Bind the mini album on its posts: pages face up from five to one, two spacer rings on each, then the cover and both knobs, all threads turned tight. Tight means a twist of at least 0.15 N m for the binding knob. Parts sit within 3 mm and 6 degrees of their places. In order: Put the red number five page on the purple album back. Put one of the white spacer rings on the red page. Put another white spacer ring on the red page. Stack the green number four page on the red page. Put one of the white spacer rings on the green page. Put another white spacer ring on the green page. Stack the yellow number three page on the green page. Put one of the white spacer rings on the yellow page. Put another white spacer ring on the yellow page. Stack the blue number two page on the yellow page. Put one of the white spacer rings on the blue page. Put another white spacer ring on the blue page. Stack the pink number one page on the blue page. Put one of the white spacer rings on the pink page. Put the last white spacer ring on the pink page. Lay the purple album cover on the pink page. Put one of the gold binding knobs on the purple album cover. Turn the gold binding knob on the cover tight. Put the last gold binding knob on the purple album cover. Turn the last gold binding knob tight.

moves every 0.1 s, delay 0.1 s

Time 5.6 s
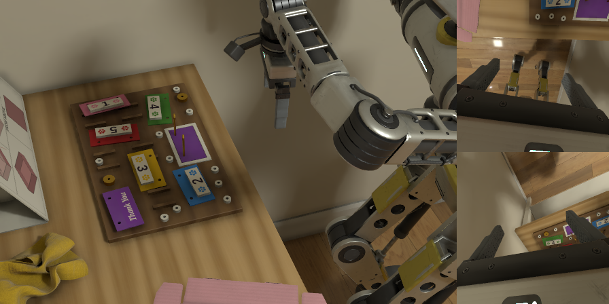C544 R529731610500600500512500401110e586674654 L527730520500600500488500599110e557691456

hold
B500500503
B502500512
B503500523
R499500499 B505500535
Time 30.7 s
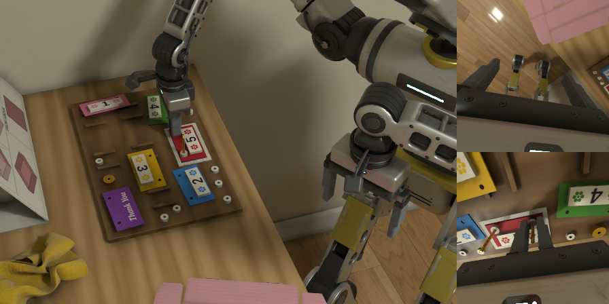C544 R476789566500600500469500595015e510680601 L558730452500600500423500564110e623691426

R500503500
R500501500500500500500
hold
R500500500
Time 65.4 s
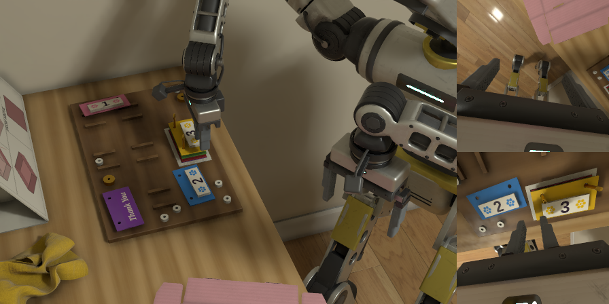C544 R496780539500600500469500595026e505684597 L558730452500600500423500563110e623691426

R517516465
R511512476
R506505487
R502501495
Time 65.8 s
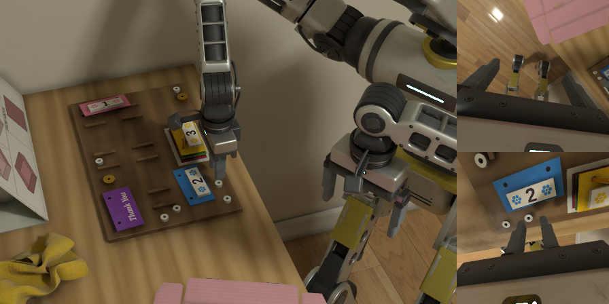C544 R501784528500600501469499595026e498686586 L558731451500600500423500564110e623691426

hold
hold
hold
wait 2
R500502500
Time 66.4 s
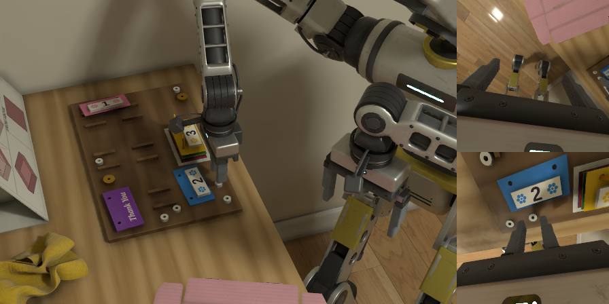C544 R501784528500600500469500595026e498686586 L558730452500600500423500564110e623692426

R500506500
R500510500
R500513500
R500514500
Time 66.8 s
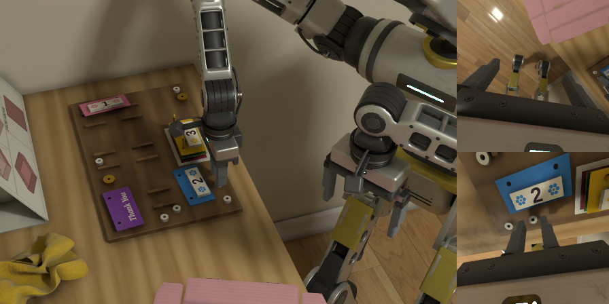C544 R501788528500600500469500595026e496688584 L558730452500600500423500563110e623692426

R500510500
R500505500
R500502500
hold
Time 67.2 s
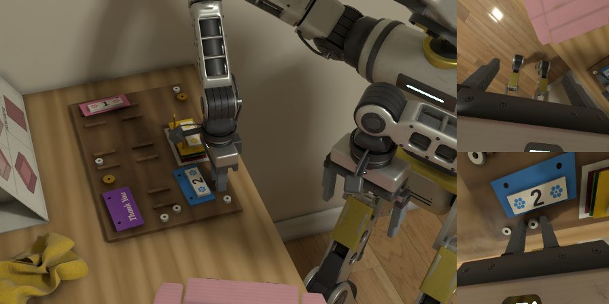C544 R501791528500600500469500595026e495689582 L558730452500600500423500564110e623692426

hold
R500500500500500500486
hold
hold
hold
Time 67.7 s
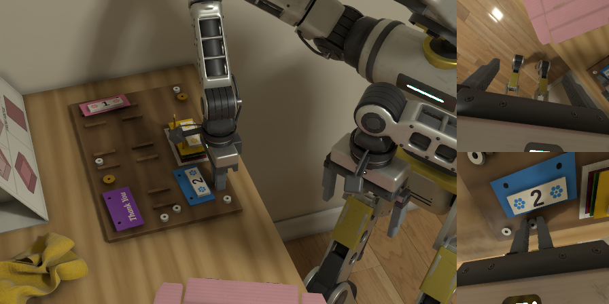C544 R501791528500600500469500595015e495689582 L558730452500600500423500564110e623692426

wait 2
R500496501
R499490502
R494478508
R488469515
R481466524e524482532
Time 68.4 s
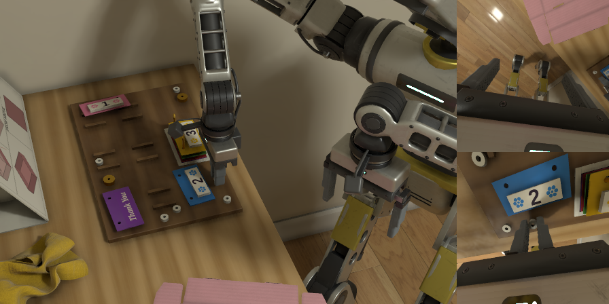C544 R498783531500600499469500595016e500687591 L558731452500600500423500564110e623692426

R475468531e529477529
R473476532e525489529
R475487531e518498524
R481495523
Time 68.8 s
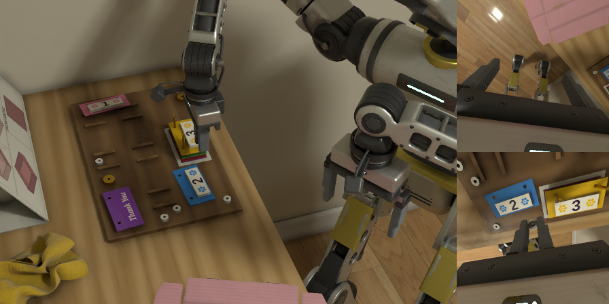C544 R489773543500600499469501595015e510682603 L558731452500600500423500563110e623691426

R489498512
R496499505
hold
R499500501
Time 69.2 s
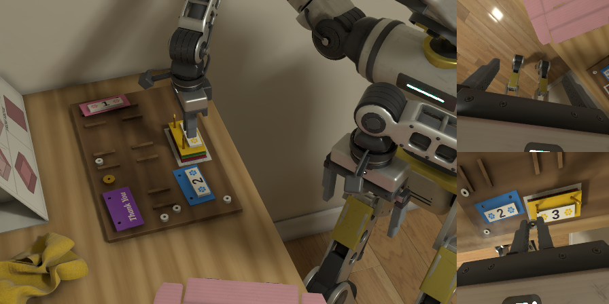C544 R485772548500600500469500595015e512681604 L558731452500600500423500563110e623691426

hold
hold
hold
R498501500
R496502501
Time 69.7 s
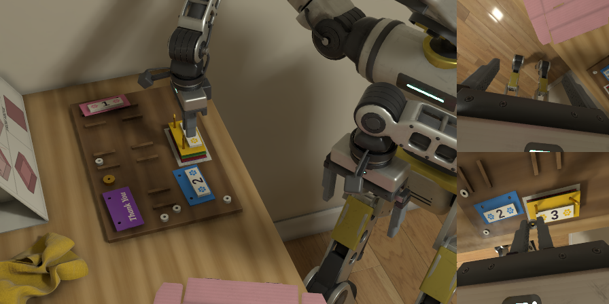C544 R485772548500600500469500595015e512681604 L558730452500600500423500564110e623691426

R493503503
R491504504
R493504503
R497504501
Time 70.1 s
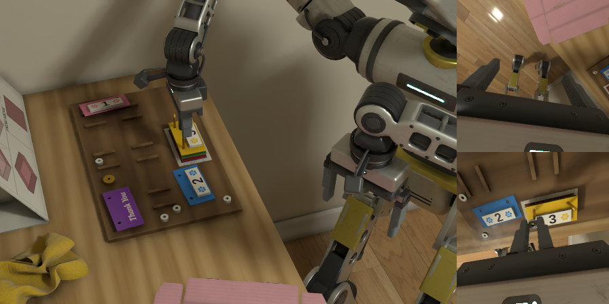C544 R482774549500600500469500595015e511683605 L558730452500600500423500564110e623691426

R499503500
R499503500
R500504500
R500506500
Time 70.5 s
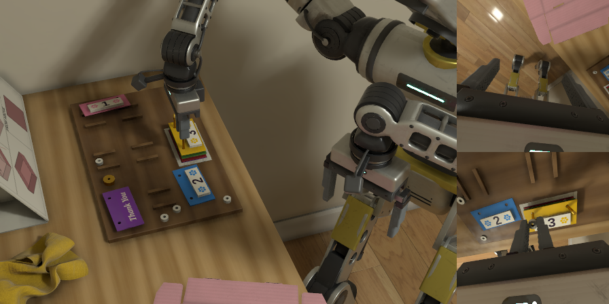C544 R482775549500600500469500595015e510683604 L558730452500600500423500564110e623691426

R500510500
R500514500
R500517500
R500518500
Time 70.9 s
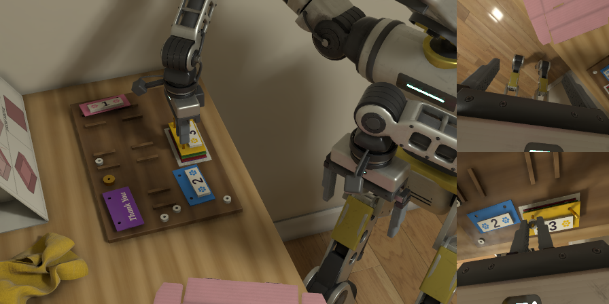C544 R482780549500600500469500595015e508686604 L558730452500600500423500564110e623691426

R500513500
R500507500500500500510
R500503500
hold
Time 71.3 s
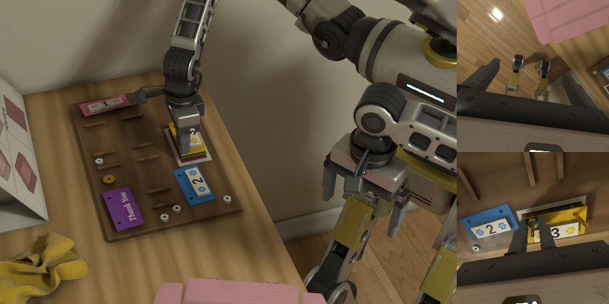C544 R482785549500600500469500595025e506689603 L558730452500600500423500564110e623691426

hold
hold
R500495500
R500488500
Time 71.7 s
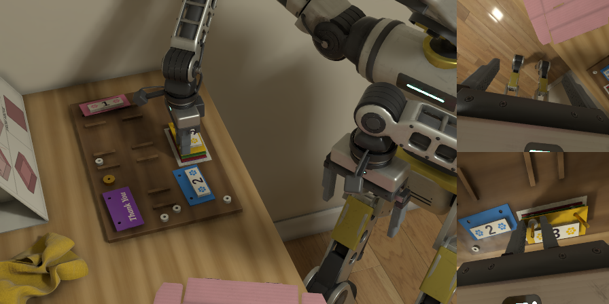C544 R482784549500600500469500595025e506688603 L558730452500600500423500564110e623691426

R501476499
R502467498
R507465491
R513469482
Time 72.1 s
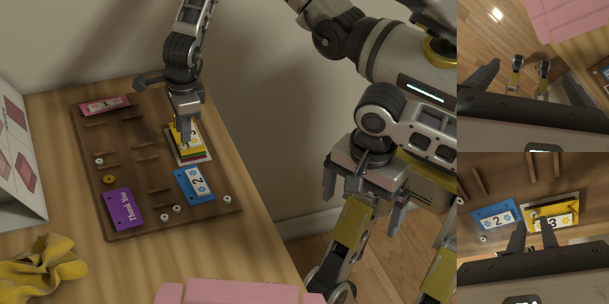C544 R484770547500600500469500595025e511682604 L558730452500600500423500564110e623691426

R522485471
R529503462
R529518461e473514472
R526526463e473513465
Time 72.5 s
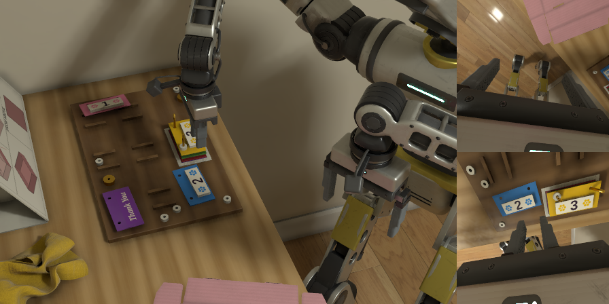C544 R493771533500600501469499595025e504683596 L558730451500600500423500563110e623691426

R525529465
R526530465
R523526470
R515516481
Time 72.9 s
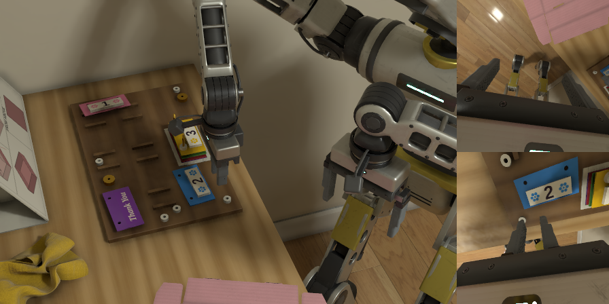C544 R504783519500600501469499595025e496683575 L558730451500600500423500563110e623691426

R507506491
hold
hold
hold
hold
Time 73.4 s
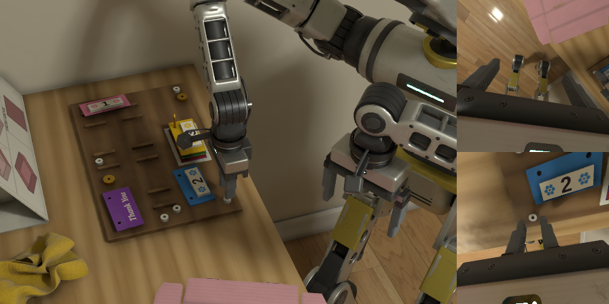C544 R505784517500600500469500595025e496683571 L558730452500600500423500564110e623691426

R500501500
R500502500
R500506500
R500510500
R500513500
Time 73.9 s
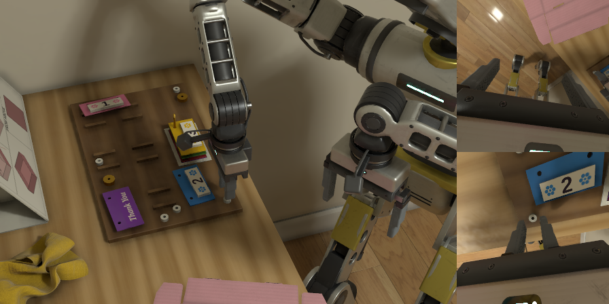C544 R505787516500600500469500595025e495684570 L558730452500600500423500564110e623691426

R500514500
R500510500
R500506500
hold
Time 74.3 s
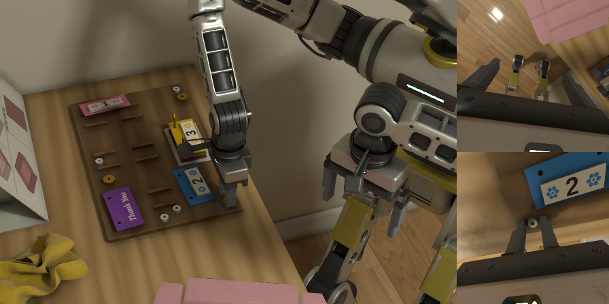C544 R505791517500600500469500595025e494686567 L558730452500600500423500563110e623691426

hold
hold
R500500500500500500487
hold
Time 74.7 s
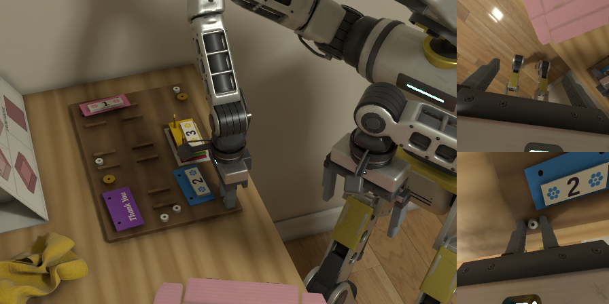C544 R505791516500600500469500595015e494686567 L558730452500600500423500564110e623691426

hold
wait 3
R500497500
R499491502
R496480507
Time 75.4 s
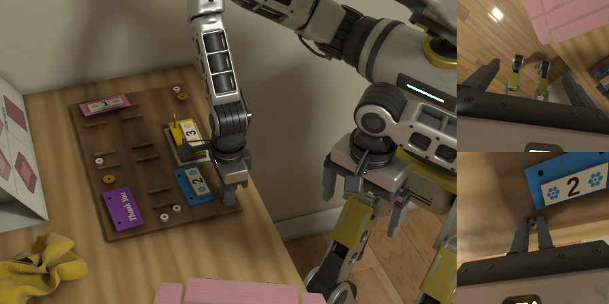C544 R505790517500600500469500595015e494685568 L558731451500600500423500564110e623691426

R492471513
R486467524
R481467534e515512565
R479476539e518514560
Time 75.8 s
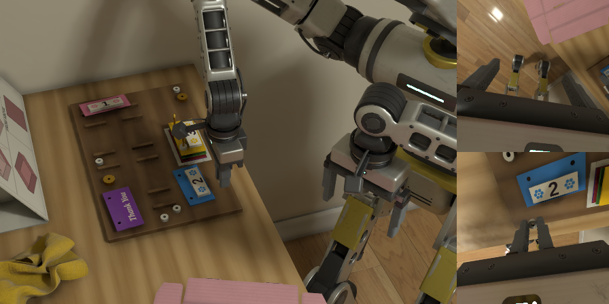C544 R501778524500600499469501595015e500686590 L558731451500600500423500564110e623692426

R479485539e522500542
R478492541e526488530
R476497544e527485525
R474500546
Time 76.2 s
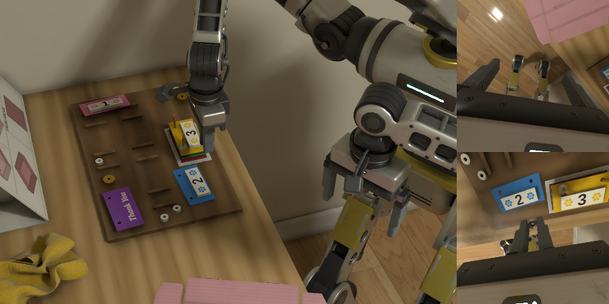C544 R492772541500600499469501595015e510684605 L558731451500600500423500563110e623692426

R474500545
R477500540
R481500534
R487500523
